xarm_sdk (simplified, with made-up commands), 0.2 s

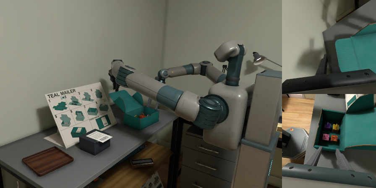R 605 -118 868, -1 46 -89, 100 2 0, 59. L 878 -17 966, 46 -41 -79, -87 -2 -50, 15. Camera -251 1096 1369, 60 -75 -27, -77 -63 5
right.set_servo_cartesian([604.7, -118.4, 867.6, 179.8, -27.5, 91.4])
right.set_gripper_position(390)
left.set_servo_cartesian([877.6, -16.8, 965.5, -147.6, -21.5, -101.8])
left.set_gripper_position(102)

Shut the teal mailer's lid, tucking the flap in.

right.set_servo_cartesian([602.7, -119.5, 851.0, 180.0, -25.7, 91.4])
left.set_servo_cartesian([875.4, -16.9, 962.9, -147.7, -21.6, -101.7])
